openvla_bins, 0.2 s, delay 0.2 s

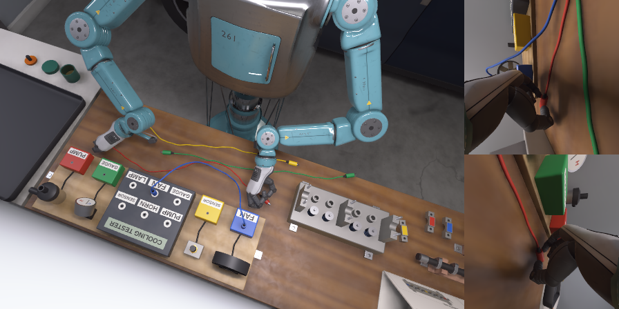R -441 -55 1011, -50 -15 85, -71 63 -31, 13, tips 17 27 107, 18 66 108, 6 43 74. L 113 154 943, 45 73 51, 70 -65 31, 13, tips 17 -27 106, 18 -66 107, 6 -43 75. Base. Camera 927, 4 -40 -92

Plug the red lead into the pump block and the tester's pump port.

128 128 128 128 128 128 31 128 130 128 129 126 128 128 128 128 128 128 128 128 128 128 31 128 126 128 128 130 128 128 128 128 128 128 128
